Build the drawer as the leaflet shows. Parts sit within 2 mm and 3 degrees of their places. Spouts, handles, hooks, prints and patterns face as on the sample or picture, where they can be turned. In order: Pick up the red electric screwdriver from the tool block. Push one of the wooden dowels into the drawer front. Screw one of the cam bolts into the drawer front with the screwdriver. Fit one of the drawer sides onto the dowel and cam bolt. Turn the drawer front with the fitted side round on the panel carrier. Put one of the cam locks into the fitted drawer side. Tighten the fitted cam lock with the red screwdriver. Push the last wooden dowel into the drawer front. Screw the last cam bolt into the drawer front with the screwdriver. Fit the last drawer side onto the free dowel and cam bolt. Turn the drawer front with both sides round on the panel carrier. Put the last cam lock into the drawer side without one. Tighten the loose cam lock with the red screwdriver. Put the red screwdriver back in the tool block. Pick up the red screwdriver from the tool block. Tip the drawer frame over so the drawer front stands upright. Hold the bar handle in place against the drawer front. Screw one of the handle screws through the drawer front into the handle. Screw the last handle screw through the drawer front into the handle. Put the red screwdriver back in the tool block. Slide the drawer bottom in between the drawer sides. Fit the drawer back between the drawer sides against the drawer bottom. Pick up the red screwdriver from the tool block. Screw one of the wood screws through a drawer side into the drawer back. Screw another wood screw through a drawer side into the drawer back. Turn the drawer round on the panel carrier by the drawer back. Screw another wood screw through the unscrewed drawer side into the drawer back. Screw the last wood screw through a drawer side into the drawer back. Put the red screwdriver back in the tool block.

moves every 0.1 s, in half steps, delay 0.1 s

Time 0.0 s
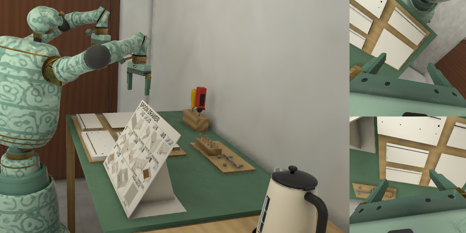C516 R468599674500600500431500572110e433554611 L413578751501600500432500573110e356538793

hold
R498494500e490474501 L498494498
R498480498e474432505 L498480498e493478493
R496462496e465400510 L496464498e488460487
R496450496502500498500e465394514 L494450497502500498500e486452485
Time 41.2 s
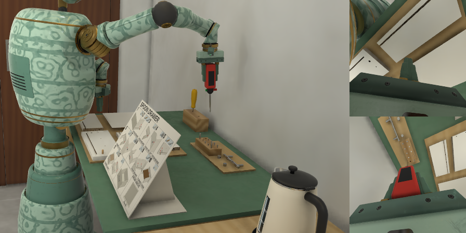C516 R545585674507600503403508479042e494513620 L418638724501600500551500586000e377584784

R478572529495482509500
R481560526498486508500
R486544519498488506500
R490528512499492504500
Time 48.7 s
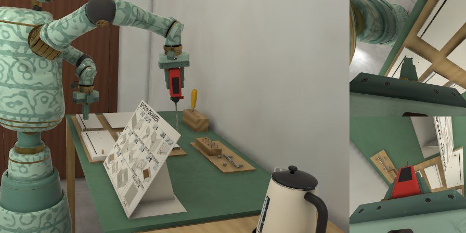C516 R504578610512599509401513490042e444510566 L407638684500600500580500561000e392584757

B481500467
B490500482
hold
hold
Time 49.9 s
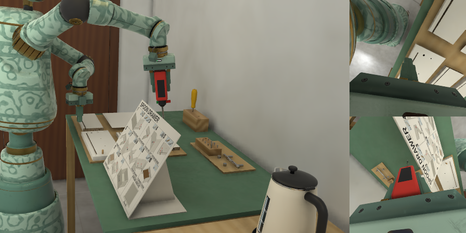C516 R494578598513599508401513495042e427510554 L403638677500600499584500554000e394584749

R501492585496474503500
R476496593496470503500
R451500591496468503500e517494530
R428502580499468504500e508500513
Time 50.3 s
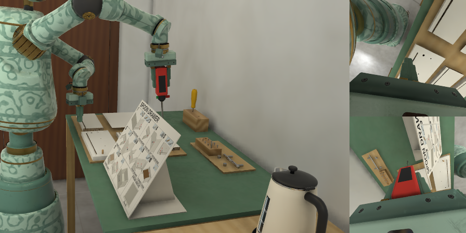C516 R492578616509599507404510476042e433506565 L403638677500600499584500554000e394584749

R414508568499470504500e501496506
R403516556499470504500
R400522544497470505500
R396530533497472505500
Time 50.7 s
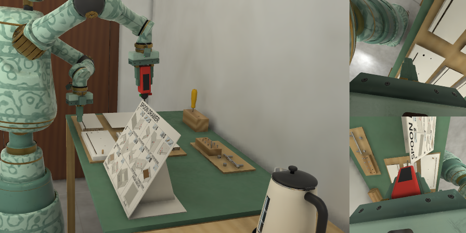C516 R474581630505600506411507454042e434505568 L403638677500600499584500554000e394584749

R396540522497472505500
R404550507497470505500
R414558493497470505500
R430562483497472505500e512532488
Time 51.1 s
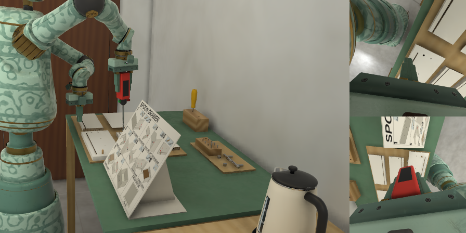C516 R453591633501600504423503436042e434505568 L403638677500600499584500554000e394584749

R452558477497476505500
R468548479498482502500
R479534483498488502500
R489516492
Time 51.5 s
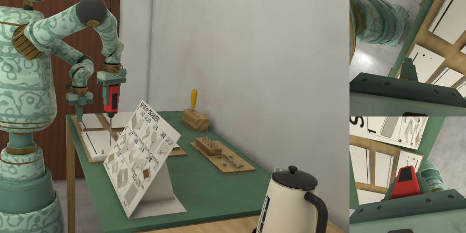C516 R444603629499600502435501424042e436511566 L403638677500600499584500554000e394584749

R495502497500498500500
hold
R500496500
hold
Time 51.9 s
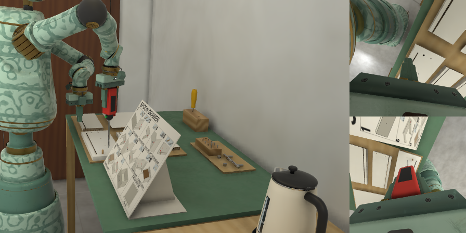C516 R443604628498600502436500423042e437513565 L403638677500600499584500554000e394584749

hold
hold
R503508495
R509518493
R511520492
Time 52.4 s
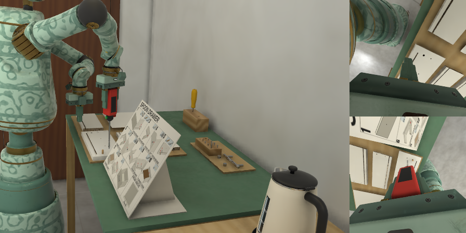C516 R444606628498600502436500423042e437513565 L403638677500600499584500554000e394584749

R507516495
R501512496
R500506498
R500502500
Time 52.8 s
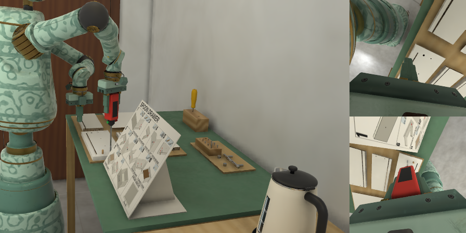C516 R445610627498600502436500423042e438516565 L403638677500600499584500554000e394584749

hold
hold
hold
R498500500
R498502500
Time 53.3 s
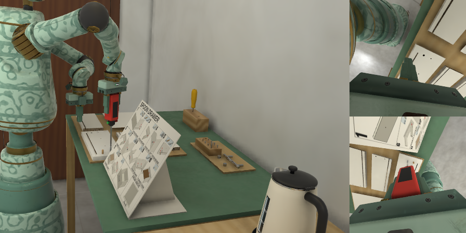C516 R445610627498600502436500423042e438516565 L403638677500600499584500554000e394584749

R498504500
R498506498
R498508498
R498510498
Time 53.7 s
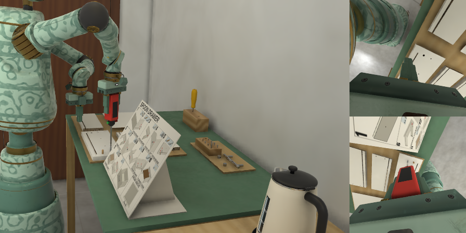C516 R445610627499600502436500423042e438516565 L403638677500600499584500554000e394584749

hold
R500512500
hold
R500512498
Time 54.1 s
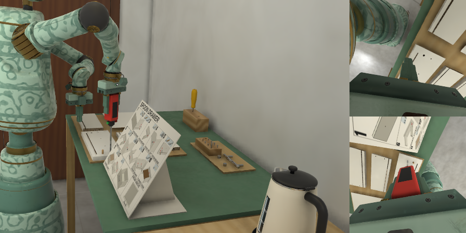C516 R445610627499600501436500423042e439516566 L403638677500600499584500554000e394584749

hold
hold
hold
R500510500
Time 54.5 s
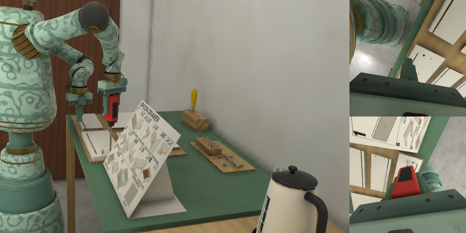C516 R445611627499600501436500423042e439516566 L403638677500600499584500554000e394584749

hold
R500512500
R500516500
R500520500
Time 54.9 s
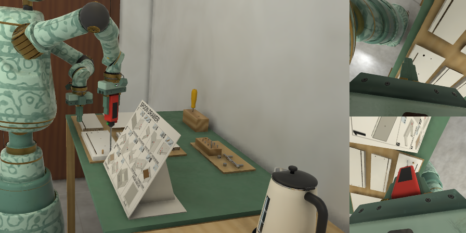C516 R445611627499600501437500423042e439516566 L403638677500600499584500554000e394584749

R500522498
R500522498
R500522498
R500522498
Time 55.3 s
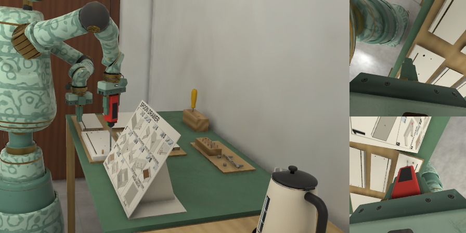C516 R445611627499600501437500422042e439516567 L403638677501600499584500554000e394584749

R500522498
R500522498
R500522498
R500522500
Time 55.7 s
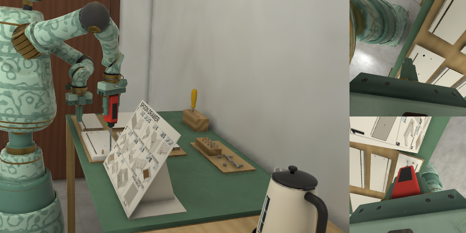C516 R445612627499600501437500422042e439517567 L402638677501600499584500554000e394584749

R500522500
R500524498
hold
hold
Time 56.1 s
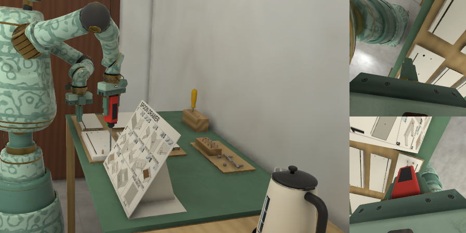C516 R445612627499600500438500422042e440517567 L402638677501600499584500554000e394584749

hold
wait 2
R502508498
R502492498
R502470498
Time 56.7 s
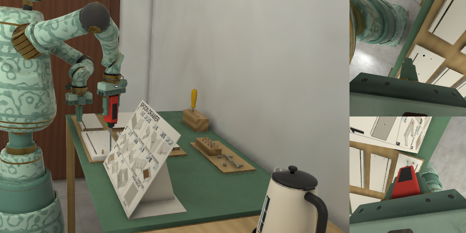C516 R445612627498600501437500422042e439517566 L403638677500600499584500554000e394584749

R499450496
R494450487500498502500
R492460475501496506500
R493474469501496506500
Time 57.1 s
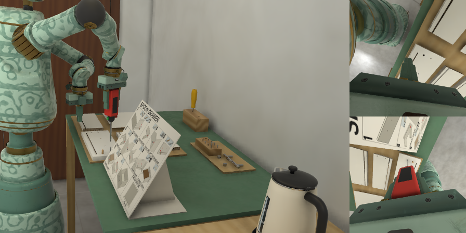C516 R444603625497600502437500423042e433513560 L403638677500600499584500554000e394584749

R492486473501496506500
R494492487
R497496496
hold
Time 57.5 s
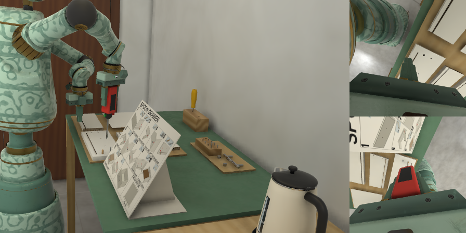C516 R443600620494600503438498421042e430514556 L403638677500600499584500554000e394584749

hold
hold
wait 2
R498500500
hold
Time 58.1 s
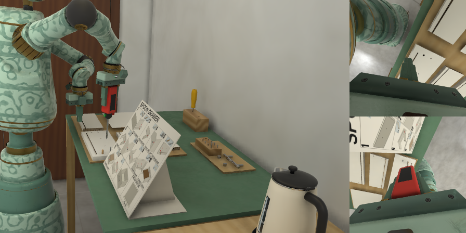C516 R443601620494600503438498421042e430514556 L403638677500600499584500554000e394584749

hold
hold
B500499496
B501495486
B501490470
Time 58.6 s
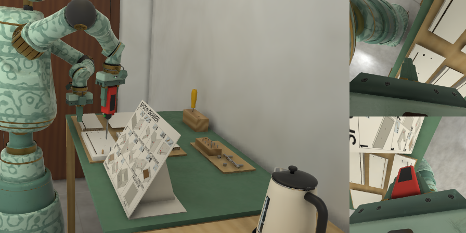C516 R443601619494600502438498422042e430514555 L403638677500600499585500553000e394584749

R501498496 B502484455
B502480443
B502477435
B502476430
